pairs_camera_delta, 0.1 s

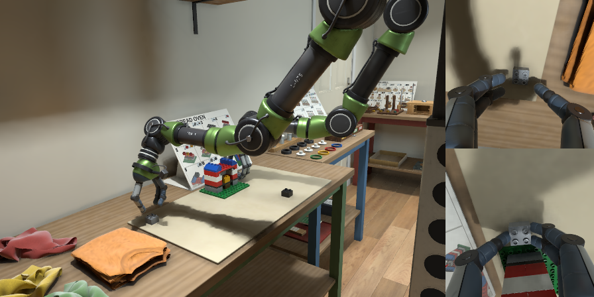R 66 105 1451, 6 97 25, 74 12 -66, 26, tips 0 -21 145, 12 22 147, -12 22 147. L -230 178 1098, 6 96 28, -62 25 -74, 43, tips 0 31 145, 12 -30 146, -12 -29 146. Base. Camera 1317, -4 -96 -26

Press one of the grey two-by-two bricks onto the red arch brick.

R: position x=-7 y=-50 z=-18 grip=-15 thumb thumb_x=+0 thumb_y=+17 thumb_z=-6 index index_x=+0 index_y=-13 index_z=-4 middle middle_x=+0 middle_y=-14 middle_z=-5 | L: position x=+0 y=+0 z=+0 grip=+1 thumb thumb_x=+0 thumb_y=+0 thumb_z=+0 index index_x=+0 index_y=+0 index_z=+0 middle middle_x=+0 middle_y=+0 middle_z=+0
